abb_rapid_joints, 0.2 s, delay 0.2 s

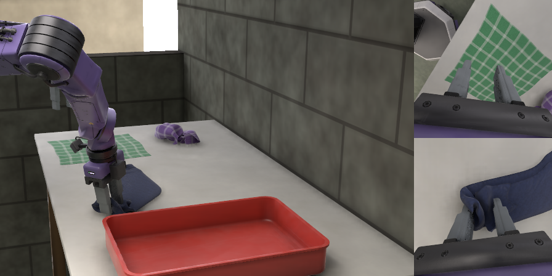R joints 111 55 37 129 -98 -53 138, 384 -196 18, 14 14 -98, 71 67 20, 36. L joints 102 98 73 135 -61 -106 8, 342 358 142, 0 0 -100, 89 46 0, 40. Torso joints 763. Base. Camera 155 -1511 550, 32 91 -27, 94 -33 1
T_ROB_R: MoveAbsJ [110.6,55.1,37.0,128.8,-97.9,-52.8,138.2], vmax, fine, tool0;
T_ROB_R: g_MoveTo 36.1;
T_ROB_L: MoveAbsJ [102.3,98.1,72.5,135.0,-61.3,-106.0,8.3], vmax, fine, tool0;
T_ROB_L: g_MoveTo 40.3;
Set_torso [763.4];
Set_base [0.0,0.0,0.0];

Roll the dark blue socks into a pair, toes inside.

T_ROB_R: MoveAbsJ [113.7,57.0,37.0,130.6,-94.6,-55.0,136.9], vmax, fine, tool0;
T_ROB_R: g_MoveTo 36.3;
T_ROB_L: MoveAbsJ [102.3,98.1,72.7,135.1,-61.0,-106.2,8.4], vmax, fine, tool0;
Set_torso [762.2];
Set_base [0.1,0.0,0.0];
